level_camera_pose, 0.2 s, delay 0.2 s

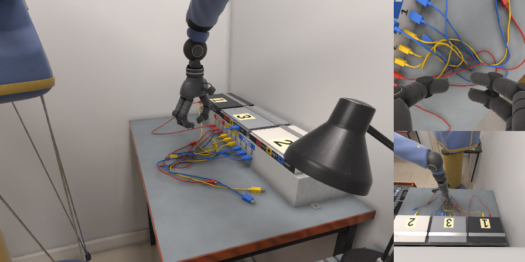R -13 329 913, -3 100 7, -72 3 -69, 30, tips 0 -27 158, 15 26 160, -15 25 160. Camera 464, 0 36 93, 100 1 0
R497582478497600507428503431030t500500500i500500500m500500500

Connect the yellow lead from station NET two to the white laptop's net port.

R486587477493600501489500401030
